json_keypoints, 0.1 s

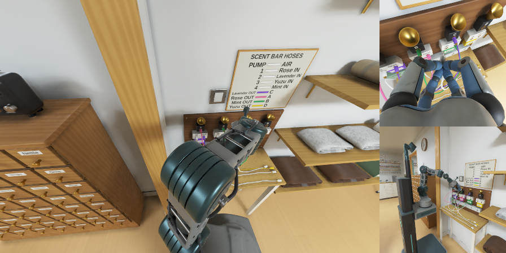R 478 -157 336, 62 -33 -71, -76 -45 -46, 5, tips 0 -15 156, 15 0 156, 0 9 158, -9 0 158. Base. Camera 23 154 810, 75 -8 -66, -11 -99 0
{"arm": {"points": [403.2, -118.0, 421.7, 487.2, -151.6, 342.0, 468.4, -162.8, 330.7], "thumb": [0.0, -14.7, 156.1], "index": [14.8, 0.0, 156.2], "middle": [0.0, 9.0, 157.8], "ring": [-9.1, 0.0, 158.0]}, "base": [0.0, 0.0, 0.000]}

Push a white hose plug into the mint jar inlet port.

{"arm": {"points": [408.2, -135.2, 406.9, 483.4, -162.4, 316.9, 468.2, -173.1, 309.7], "thumb": [0.0, 13.2, 136.7], "index": [-25.2, 0.0, 123.2], "middle": [0.0, -34.5, 117.3], "ring": [34.9, 0.0, 118.0]}, "base": [0.1, 0.0, 0.000]}
